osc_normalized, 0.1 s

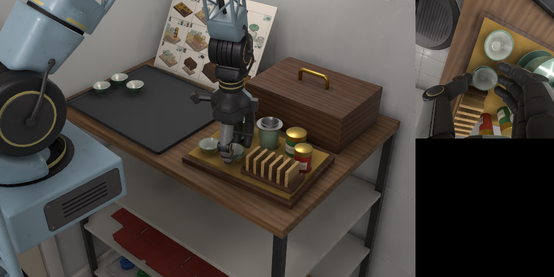R 588 35 68, 3 2 -100, 87 48 4, 53, tips 0 -38 176, 30 34 177, 0 38 178, -30 34 177. Base. Camera -198 -745 838, 56 62 -56, 73 -68 -3

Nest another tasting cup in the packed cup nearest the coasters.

[0.000, 0.000, 0.000, 0.000, 0.000, 0.000, 0.34, 0.000, -0.026, 0.004, 0.000, 0.000, 0.000, 0.000, 0.030, 0.006, 0.000, 0.000, 0.000, 0.000, 0.000, 0.000]
